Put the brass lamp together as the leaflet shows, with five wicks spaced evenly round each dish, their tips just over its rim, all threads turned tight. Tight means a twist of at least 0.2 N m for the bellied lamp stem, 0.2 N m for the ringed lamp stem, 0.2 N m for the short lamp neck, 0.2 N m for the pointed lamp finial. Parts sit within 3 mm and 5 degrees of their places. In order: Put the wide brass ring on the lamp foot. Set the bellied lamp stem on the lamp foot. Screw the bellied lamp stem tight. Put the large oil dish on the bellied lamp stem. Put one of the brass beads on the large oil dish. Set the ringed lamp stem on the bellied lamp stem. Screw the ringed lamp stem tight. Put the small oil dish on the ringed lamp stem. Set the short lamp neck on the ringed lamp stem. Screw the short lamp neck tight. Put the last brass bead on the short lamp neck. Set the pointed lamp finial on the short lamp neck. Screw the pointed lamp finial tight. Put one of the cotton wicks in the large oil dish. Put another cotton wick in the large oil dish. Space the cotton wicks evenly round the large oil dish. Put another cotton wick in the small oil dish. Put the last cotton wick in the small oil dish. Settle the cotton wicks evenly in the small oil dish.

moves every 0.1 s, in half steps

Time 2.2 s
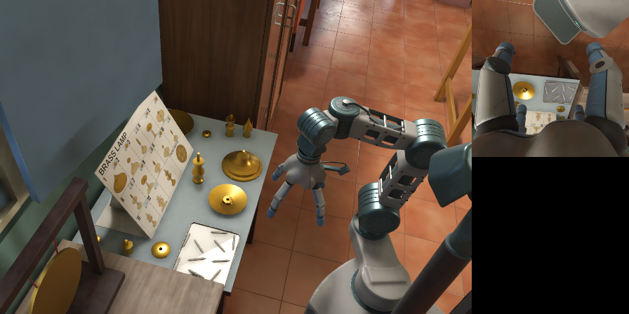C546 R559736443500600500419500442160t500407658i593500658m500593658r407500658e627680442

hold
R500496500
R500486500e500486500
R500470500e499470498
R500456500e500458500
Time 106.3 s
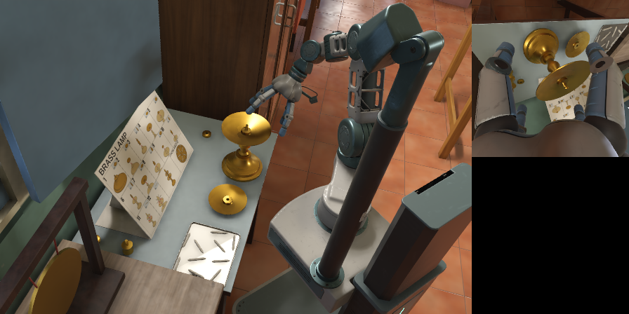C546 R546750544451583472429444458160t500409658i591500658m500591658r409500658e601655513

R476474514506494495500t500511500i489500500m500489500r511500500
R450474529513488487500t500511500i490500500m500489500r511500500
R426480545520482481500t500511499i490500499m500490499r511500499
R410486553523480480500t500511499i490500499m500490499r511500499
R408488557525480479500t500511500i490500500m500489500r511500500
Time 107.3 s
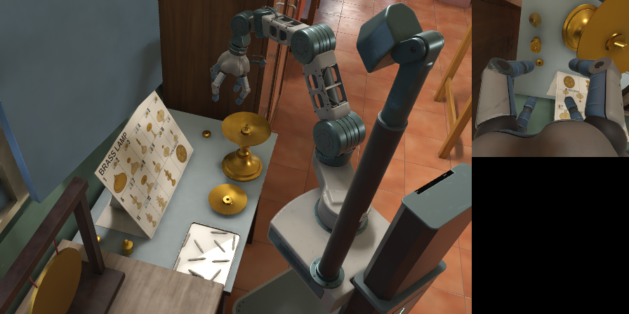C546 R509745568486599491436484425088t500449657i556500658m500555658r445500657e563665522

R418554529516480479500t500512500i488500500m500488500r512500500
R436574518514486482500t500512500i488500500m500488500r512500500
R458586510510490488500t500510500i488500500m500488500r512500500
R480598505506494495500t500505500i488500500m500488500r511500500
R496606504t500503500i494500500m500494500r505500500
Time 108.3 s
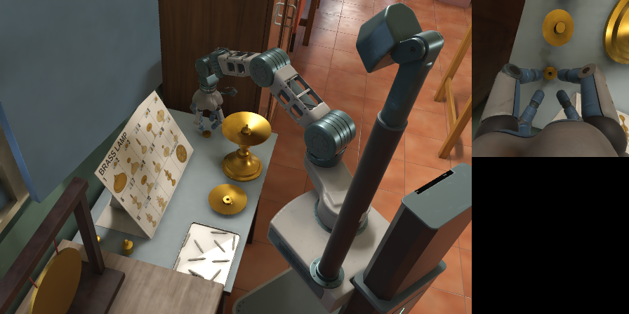C546 R494788573500600499445500416044t500468657i531500657m500532656r468500657e540690528

hold
hold
hold
hold
R500514500
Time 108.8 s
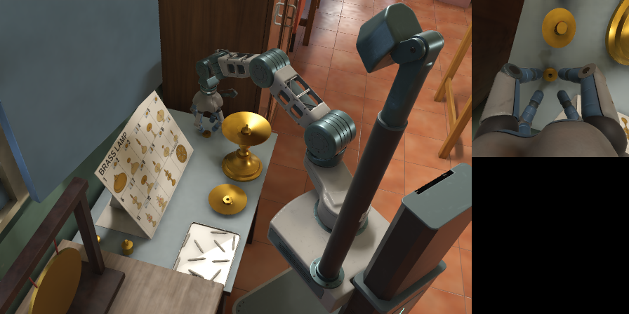C546 R495789573500600500445500416047t500467657i533500658m500533658r467500658e540690528

R500530500
R500540500
R500538500
R500534500
R500528500
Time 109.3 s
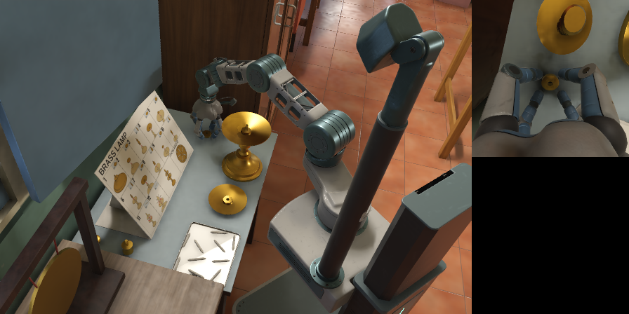C546 R495799573500600500445500416047t500467657i533500658m500533658r467500658e538696529

R500516500
hold
hold
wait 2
Rt500504500i495500500m500495500r506500500
hold
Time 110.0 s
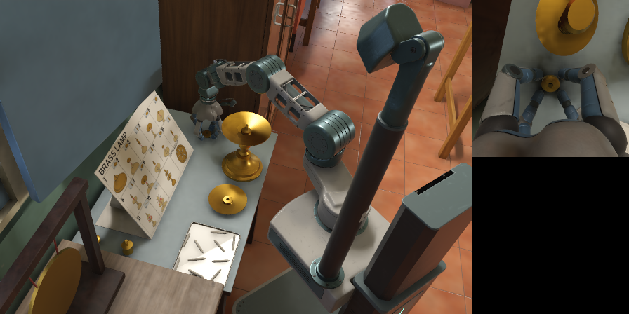C546 R494800573500600500445500416043t500469657i531500658m500531658r469500658e538697529

Rt500504500i494500500m500495500r506500500
Rt500504500i495500500m500495500r506500500
Rt500504500i495500500m500495500r506500500
Rt500504500i494500500m500495500r506500500
Ri499500500m500499500r506500500
Rt500502499i495500498m500495498r506500498
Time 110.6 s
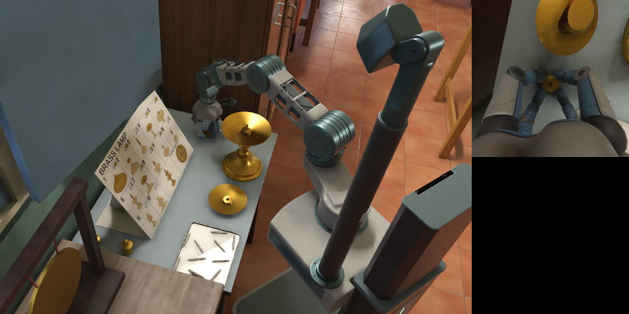C546 R494799573499600500445500416032t500474658i527500658m500526658r476500659e538697529

Rt500505497i490500495m500490495r510500495
Rt500508496i485500493m500485493r514500493
Rm500487494
Ri487500494
R502502499
R502500499
R502496499
R502492499
R502480499
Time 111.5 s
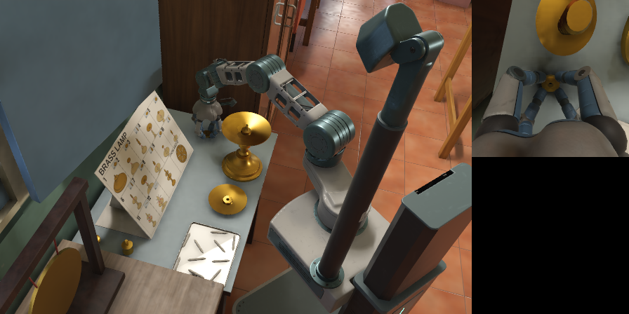C546 R495799573500600500445500416030t500475657i525500657m500524657r477500658e538696529

R504466496
R510442488500496500500
R519420480500494500500e531436480
R525402474500492500500e541428475
R529394472499492498500e545428469
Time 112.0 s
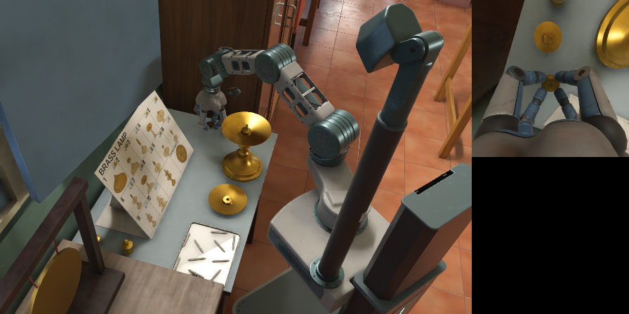C546 R498782569499600501448500414030t500475657i525500657m500524657r477500658e544682525

R529392472499490498500
R528392471499490498500
R532394466497490499500
R536404460497490499500
R543420447499486498500
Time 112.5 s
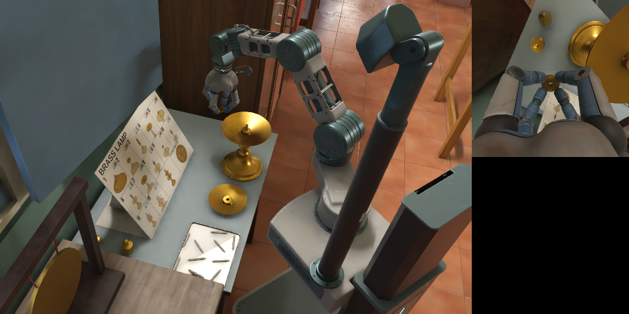C546 R507754561500600501456500410030t500475657i525500657m500524657r477500658e557665515

R554438433499482498500
R563454420497480499500
R567470414497478499500
R562484418499478498500
R553494427499480498500
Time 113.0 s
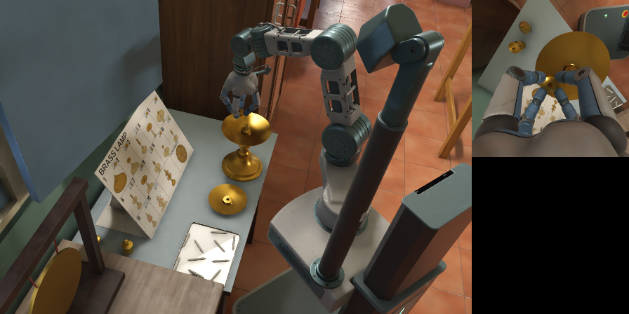C546 R523744541500600501473501404030t500475657i525500657m500524657r477500658e577652500

R540502445497484499500
R523510469497490499500
R509512487497494499500
R502508495
hold
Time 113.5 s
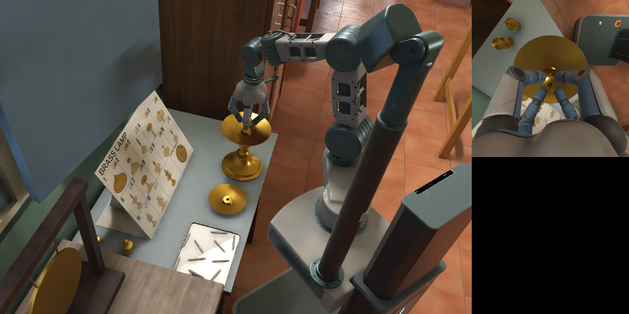C546 R528745532500600500482500402030t500475657i525500657m500524657r477500658e583650495

hold
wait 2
R500502500
R500506500
R498508501
R500510500
